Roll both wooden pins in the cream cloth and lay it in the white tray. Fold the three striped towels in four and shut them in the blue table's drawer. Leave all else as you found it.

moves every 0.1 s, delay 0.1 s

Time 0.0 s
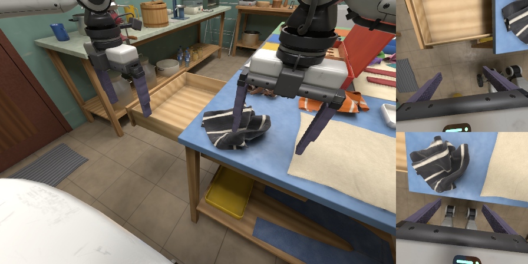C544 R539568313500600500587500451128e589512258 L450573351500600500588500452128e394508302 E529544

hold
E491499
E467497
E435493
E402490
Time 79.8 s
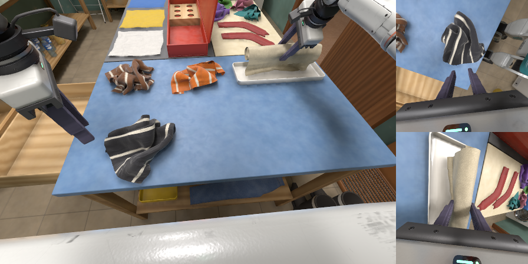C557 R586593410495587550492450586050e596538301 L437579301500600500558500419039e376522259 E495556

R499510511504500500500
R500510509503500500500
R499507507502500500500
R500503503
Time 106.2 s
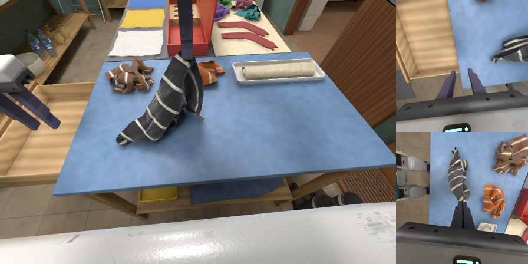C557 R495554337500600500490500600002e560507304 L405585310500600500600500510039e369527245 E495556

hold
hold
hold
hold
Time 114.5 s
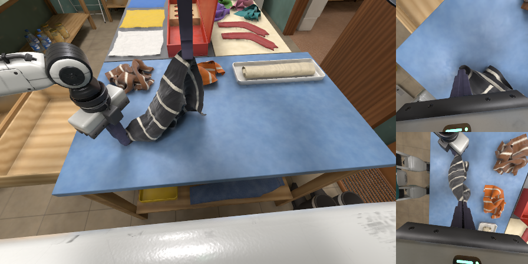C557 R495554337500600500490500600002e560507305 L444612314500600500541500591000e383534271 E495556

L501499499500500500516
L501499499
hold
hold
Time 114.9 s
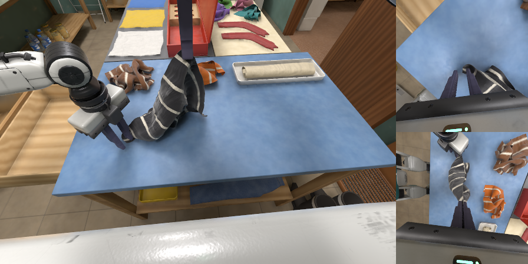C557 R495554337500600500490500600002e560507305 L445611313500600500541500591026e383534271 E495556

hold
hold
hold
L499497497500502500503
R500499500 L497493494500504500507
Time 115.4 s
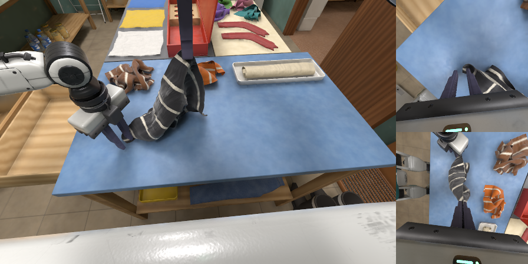C557 R495554337500600500490500600002e560507305 L445611313500600500541500591026e383533271 E495556

R500498499 L495491493500505500500
R500498499 L494490492500506500510
R501498499 L493490493500507500500
R501497499 L493490495499508500500
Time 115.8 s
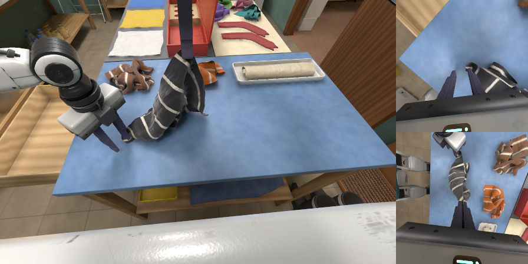C557 R495553336500600500490500600002e560507304 L442607310500600501549499587036e380532267 E495556

R501496499 L493491497500508500500
R500495498500500501500 L493493499500509499500
R500493497499500502500 L493494499500511499500
R500491497499500503500 L492494499501512498500
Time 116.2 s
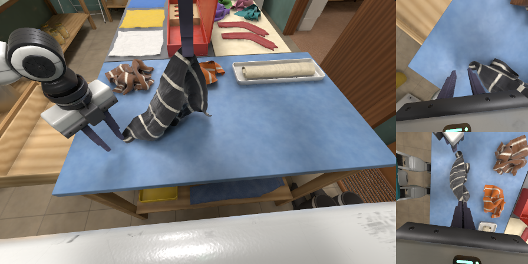C557 R495551336499600500490500600002e561506304 L439603309501600500561499580036e378531264 E495556

R500489497500500504500 L492493500501513497500
R499487496500500504500 L492493500501514497500e492495487
R499486495499500505500 L492493500502515496500e492498486
R499486495499500505500 L492494500502515496500e492502486
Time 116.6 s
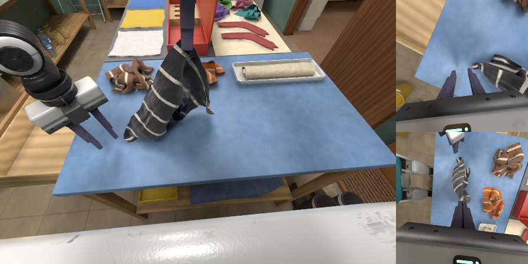C557 R495546334493600500490500599002e564504304 L436600309506600502576494565036e374530258 E495556

R499485495499500506500 L492495499502516496500e493501486
R499484495499500506500 L493494500503517495503e493502485
R499483494499500506500 L493493500503517495500e494501486
R499483494499501507500 L493494499503517495500
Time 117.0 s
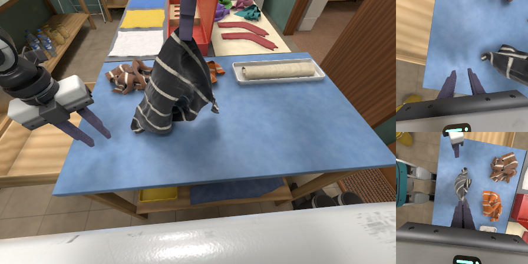C557 R495540332485599498490500599002e567504303 L432598308513599503588487547036e371531253 E495556

R499483495500501507500 L493496499503517495500
R499483495499500506500 L494496500503517495500
R498484494499500506500 L495496500503517496500
R499486495499500506500 L495496500504517496500
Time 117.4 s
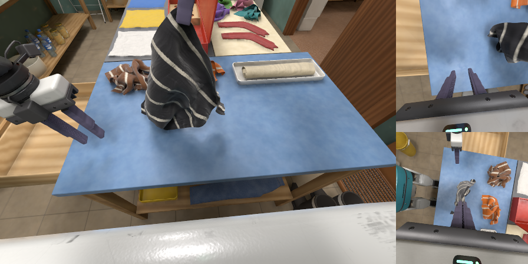C557 R494532329475597498490500600002e571503302 L430596308521598503595478521039e369531247 E495556

R499487495500500506500 L496497500504516496500
R499487496500500506500 L497498500504515496500
R499489497499500505500e507497497 L498498500504514497500
R499491497499500504500 L499499501504514498500
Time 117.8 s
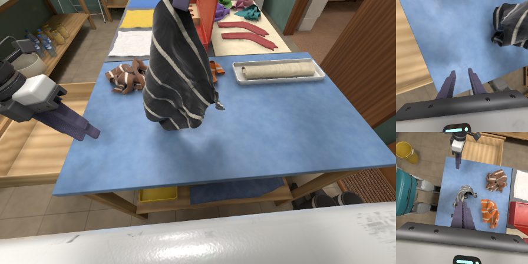C557 R494526327466594497490499600002e574502302 L428594308528596503596472496039e368532243 E495556

R499492497500500504500 L501499501505513498500
R499492497500500504500 L501500501505512497500
R499493497499500504500 L501500501506512496500
R499494498499500504500 L502500502507512496500
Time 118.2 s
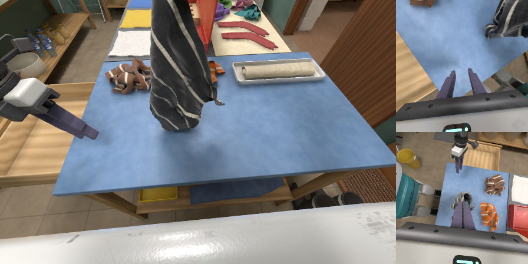C557 R494522326461592496490500599002e577502301 L428594309533594504592469474039e367533242 E495556

R499494498500500504500 L503500502508512496500
R500494498500500503500 L503500502509512495503
R499494497499500503500 L503500502510512494500
R499494497499500504500 L503499503510513494500
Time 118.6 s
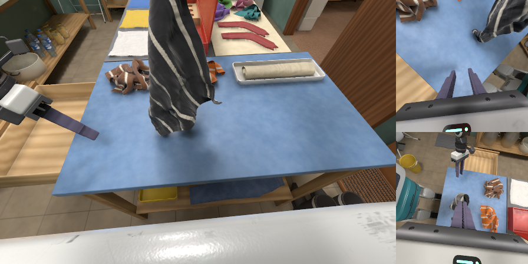C557 R493520325455589496490500599002e578502301 L429594309540591508583468454039e366534238 E495556

R499494498500501504500 L503499503510513494500
R499494498500501503500 L504499503510512494500
R499494498500500503500 L504500502510512494500
R499494498500500503500 L504500502511513493500
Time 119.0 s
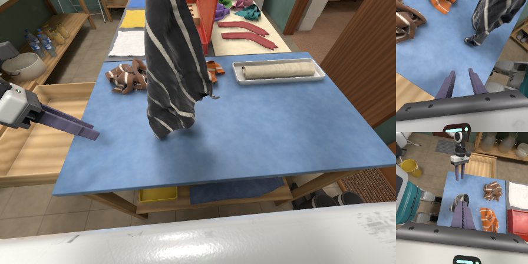C557 R493517324451587495490500600002e580503300 L430593311551585513569469434042e365535233 E495556

R500495498499500503500 L504500502511513493500
R499495498499500503500 L504499502510512494500
R499495499500500503500 L504499502510511494500
R499496498500500503500 L504499502510511493500
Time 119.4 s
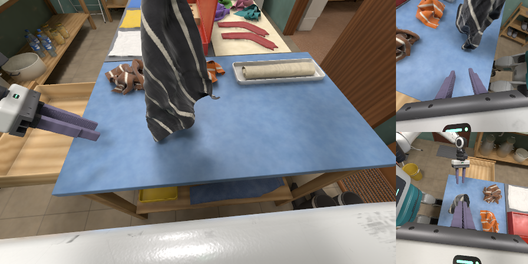C557 R492514323447584495490500600002e582503300 L432593312562577516551476418042e365536231 E495556

R499496498500500503500 L504499502509512494500
R499496499500500503500 L504500501509511494500
R500496499499500503500 L503500501509510494500
R500496498 L502499501508510495500
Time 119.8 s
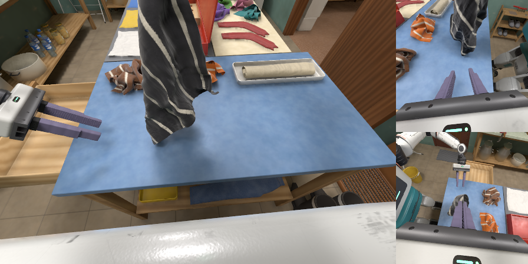C557 R492513322443582495490499599002e583504300 L434593312571568515534484407042e365538231 E495556

R499496499500500502500 L503499501507510496500e501500508
R499497499500500502500 L503500501507508496500
R500498499500500502500 L503499500506507496500
R500498499 L502500500505507497500
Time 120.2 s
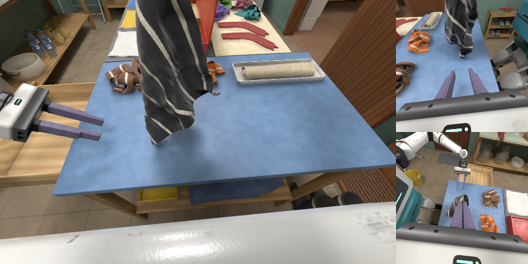C557 R492511322440580494490500599002e584505300 L435593313579561511518495402042e366539234 E495556

R500498499500500501500 L501500501504506498500
R499498499 L501500500503504498500
R500498500500501501500 L501500500502502499500
R500499500
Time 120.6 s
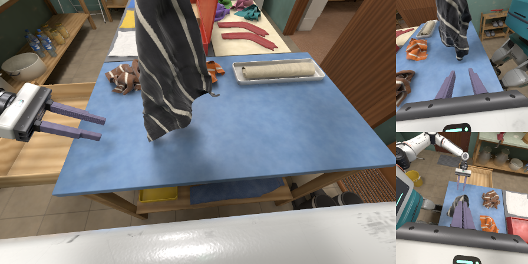C557 R492511321439579494490500599002e585505300 L436593313581558508511499401042e366540235 E495556

L500500500
hold
hold
hold
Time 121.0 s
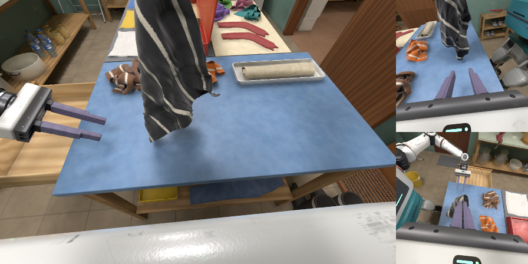C557 R492510321439579494490500600002e585505300 L436593313581558508510500400042e366540235 E495556

hold
hold
hold
hold
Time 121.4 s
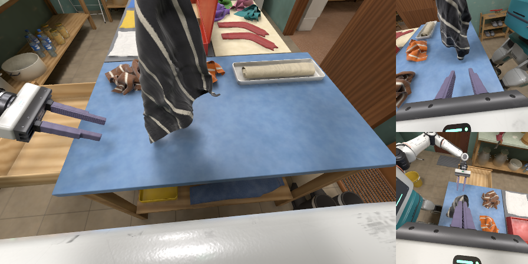C557 R492510321439579494490500600002e585505300 L436593313581558508510500400042e366540235 E495556

hold
hold
hold
hold
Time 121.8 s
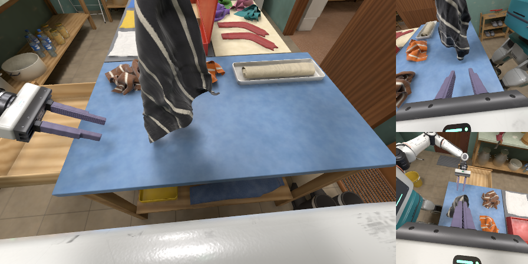C557 R492510321439579494490500600002e585505300 L436593313581558508510500400042e366540235 E495556

hold
R500500500502497500500
R500500500504495500500
R500500500505494499500
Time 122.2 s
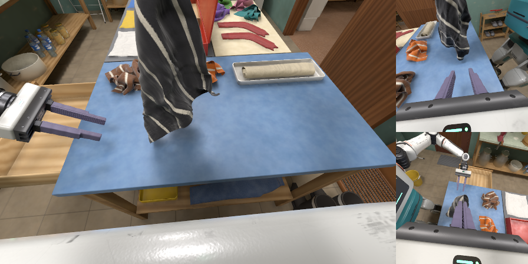C557 R492510321439579494486497599002e585506300 L436593313581558508510500401042e366540235 E495556

R500500499506493499500
R501500499507492499500
R501500500507491499500
R500500500508490499500
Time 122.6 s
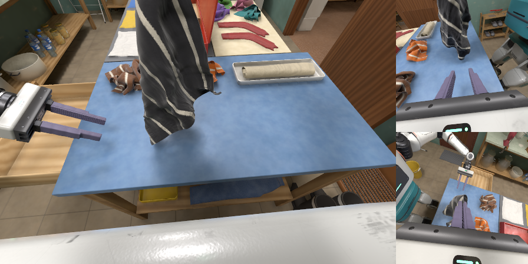C557 R492510321441580495476488596002e584505301 L436593313581558508510500400042e366540235 E495556

R500500500509489499500e498497499
R501500499509489499500
R501500500509489499500
R501500500510488498500
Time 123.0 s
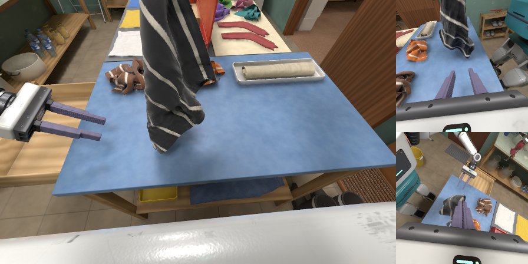C557 R492510321443582496458475587002e582504301 L436593313581558508510500400042e366540235 E495556

R500500500510487498500
R500500500510487499500
R501500500511487499500
R501500500511486499500
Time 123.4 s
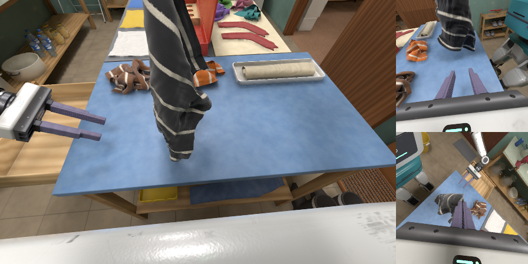C557 R493510321446584498441463572002e581504301 L436593313581558508510500400042e366540235 E495556

R500500499510486498500
R500501500510486498500
R501500500511486499500
R501500500510487499500e501498499
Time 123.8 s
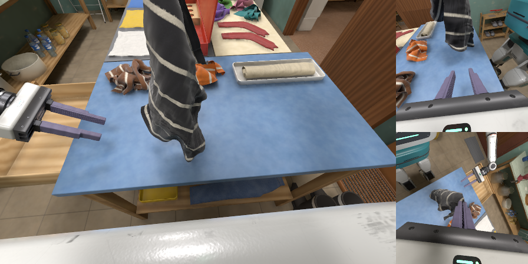C557 R493510321448585500428456554002e579504301 L436593313581558508510500400042e366540235 E495556

R501500500510487498500
R500499500510487498500
R500500500509487499500
R501500500509487499500
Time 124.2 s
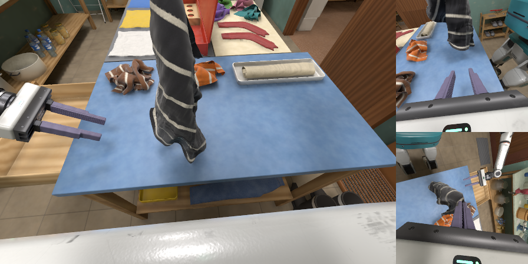C557 R493510321449586503418451531002e579504301 L436593313581558508510500401042e366540235 E495556

R501500500508488499500
R500500500508488498500
R500500500508487498500
R500500500508487498500
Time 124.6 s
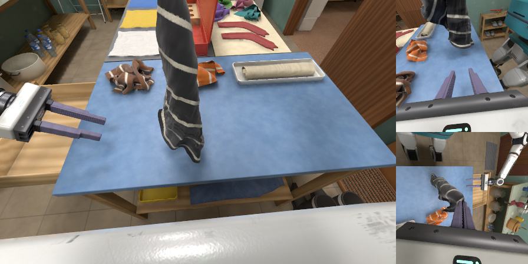C557 R493510321451587504413450508002e578504302 L436593313581558508510500400042e366540235 E495556

R501500500508487498500
R501500500509486498500e500498499
R500500500509486498500e503495497
R501500499509486498500e504493496
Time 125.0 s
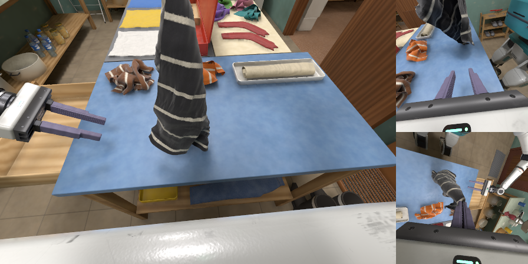C557 R493510321453588505413454480002e577503301 L436593313581558508510500400042e366540235 E495556

R501500500509485498500
R501499500509485498500
R500500500508486498500
R500500500508486498500
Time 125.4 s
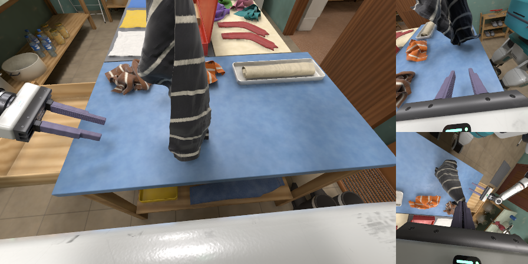C557 R494510321454588507419461456002e577502301 L436593313581558508510500400042e366540235 E495556

R501500500508486498500e500498499
R501500500508487498500
R501500500508487498500
R500500500508487498500
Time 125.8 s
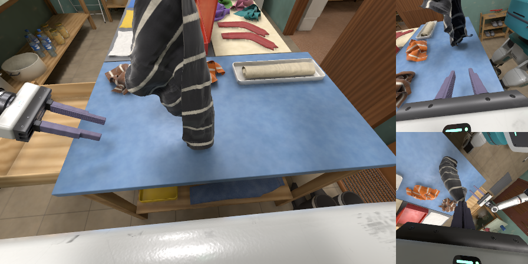C557 R494510321455589508430471435002e577502301 L436592313581558508510500400042e366540235 E495556

R500500500507488498500
R501500500506490498500
R501500500506490499500
R500500500506491499500
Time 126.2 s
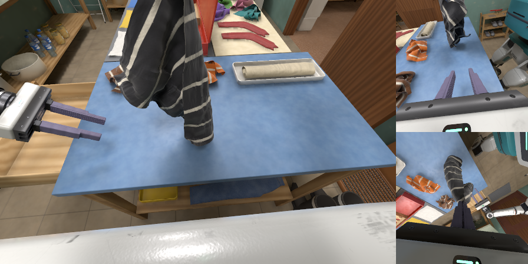C557 R494510321456589510440479423002e576502301 L436592313581558508510500400042e366540235 E495556

R500500500505492499500
R500499500504493499500
R500500500503495499500
R500500500
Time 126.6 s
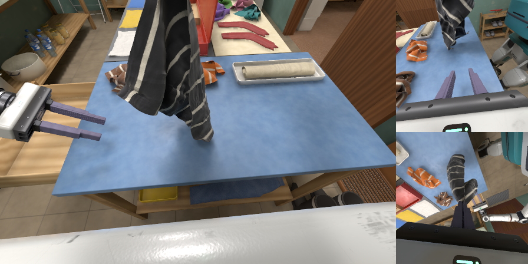C557 R494510321456589511449485415002e576503301 L436592313581558508510500400042e366540235 E495556

hold
hold
hold
hold
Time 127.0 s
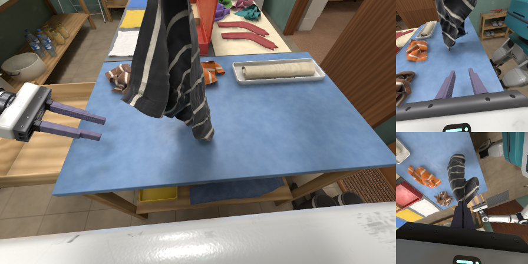C557 R494510321456589511450486415002e576503301 L436593313581558508510500400042e366540235 E495556

hold
hold
hold
hold
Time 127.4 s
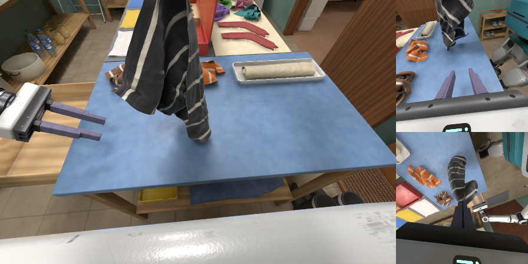C557 R494510321456589511450486415002e576503301 L436593313581558508510500400042e366540235 E495556

hold
hold
hold
hold
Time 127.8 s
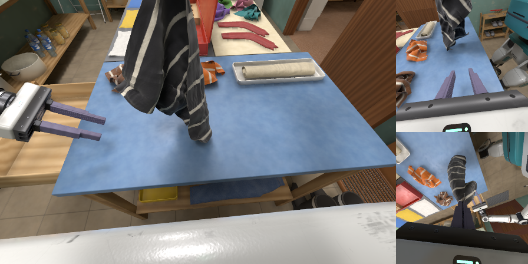C557 R494510321456589511450486415002e576503301 L436593313581558508510500400042e366540235 E495556

hold
hold
hold
hold
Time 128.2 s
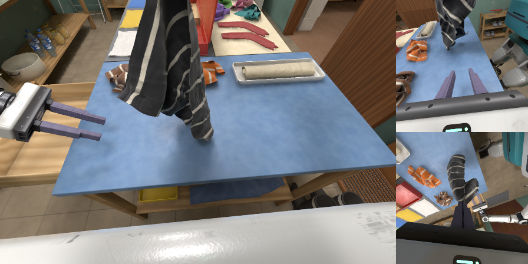C557 R494510321456589511450486415002e576503301 L436593313581558508510500400042e366540235 E495556

hold
hold
hold
hold
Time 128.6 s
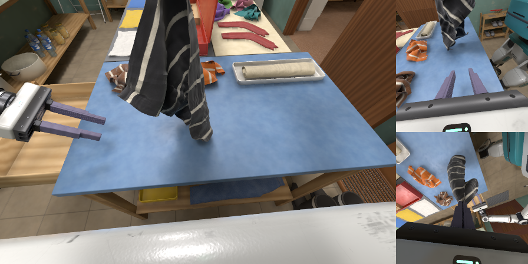C557 R494510321456589511450486415002e576503301 L436593313581558508510500400042e366540235 E495556

hold
hold
hold
hold
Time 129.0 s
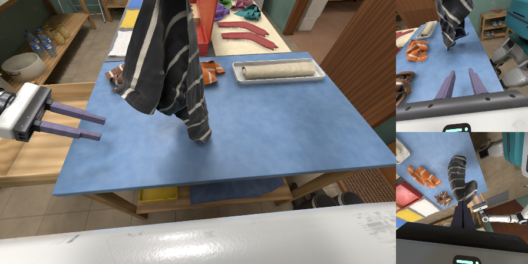C557 R494510321456589511450486415002e576503301 L436593313581558508510500400042e366540235 E495556

hold
hold
hold
hold
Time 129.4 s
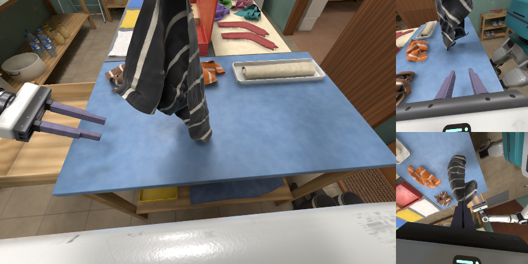C557 R494510321456589511450486415002e576503301 L436593313581558508510500400042e366540235 E495556

hold
hold
hold
hold
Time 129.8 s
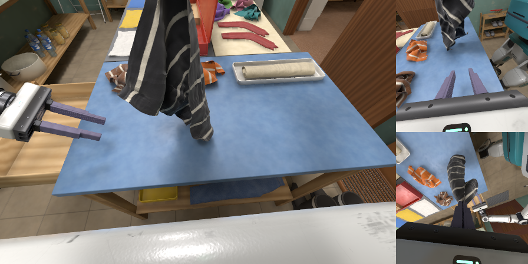C557 R494510321456589511450486415002e576503301 L436593313581558508510500400042e366540235 E495556

hold
hold
hold
hold
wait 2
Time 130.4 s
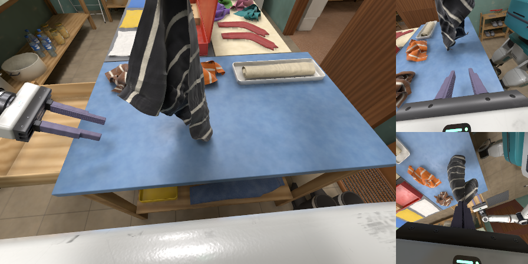C557 R494510321456589511450486415002e576503301 L436593313581558508510500400042e366540235 E495556

hold
hold
hold
hold
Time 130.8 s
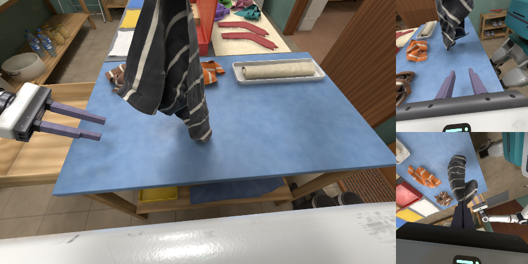C557 R494510321456589511450486415002e576503301 L436593313581558508510500400042e366540235 E495556

hold
hold
hold
hold
hold
